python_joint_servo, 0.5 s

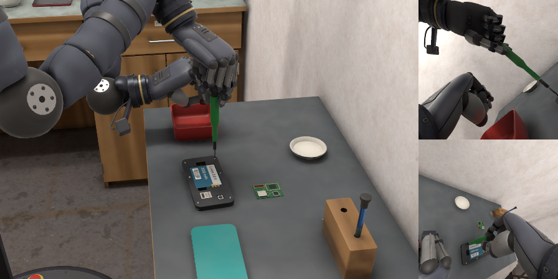R joints 25 8 -58 104 -15 -108 71, 459 -38 1019, -1 -12 -99, 93 -38 4, 3, tips 16 35 124, 16 59 125, 6 45 63, -10 43 56, -22 42 50. L joints 19 18 -87 81 -76 -91 106, 460 76 962, 84 25 -49, -51 3 -86, 0, tips 21 -44 80, 18 -48 125, 6 -43 74, -10 -40 67, -22 -39 60. Torso joints 920. Base. Camera 509 -868 1489, -6 83 -56, 100 7 -1
right.servo_j([0.443, 0.140, -1.020, 1.807, -0.256, -1.877, 1.233])
right.gripper.move(0.003)
right.move_thumb(0.016, 0.035, 0.124)
right.move_index(0.016, 0.059, 0.125)
right.move_middle(0.006, 0.045, 0.063)
right.move_ring(-0.010, 0.043, 0.056)
right.move_little(-0.022, 0.042, 0.050)
left.servo_j([0.326, 0.322, -1.515, 1.410, -1.322, -1.587, 1.858])
left.gripper.move(0.000)
left.move_thumb(0.021, -0.044, 0.080)
left.move_index(0.018, -0.048, 0.125)
left.move_middle(0.006, -0.043, 0.074)
left.move_ring(-0.010, -0.040, 0.067)
left.move_little(-0.022, -0.039, 0.060)
torso.move(0.920)
base.move(0.000, 0.000, 0.000)

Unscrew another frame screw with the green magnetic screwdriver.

right.servo_j([0.444, 0.139, -1.018, 1.813, -0.256, -1.885, 1.228])
right.gripper.move(0.000)
right.move_thumb(0.018, 0.053, 0.118)
right.move_index(0.019, 0.041, 0.118)
right.move_ring(-0.011, 0.042, 0.056)
left.servo_j([0.326, 0.322, -1.515, 1.411, -1.323, -1.588, 1.857])
left.move_index(0.017, -0.048, 0.124)
left.move_middle(0.006, -0.043, 0.075)
